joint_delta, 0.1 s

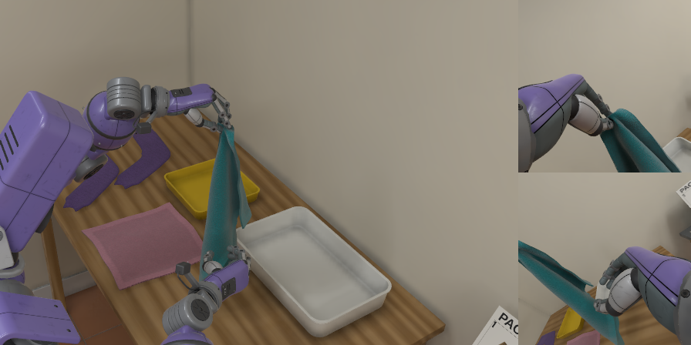R joints 81 71 -50 136 36 -35 130, 503 -97 1130, 30 92 -26, 95 -31 0, 28, tips 15 26 124, 21 68 125, 4 68 125, -12 69 122. L joints 116 26 -37 104 39 -87 36, 602 70 1326, 62 -16 -77, -74 20 -64, 1, tips 15 -38 124, 22 -54 126, 1 -53 127, -12 -48 122. Torso joints 409. Base. Camera -17 -947 2022, 48 67 -57, 83 -55 5

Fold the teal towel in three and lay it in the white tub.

R500500500500500500500501t500500500i500500500m500499500r500500500 L500500500500500500500499t505460478i497525488m505514492r500500500
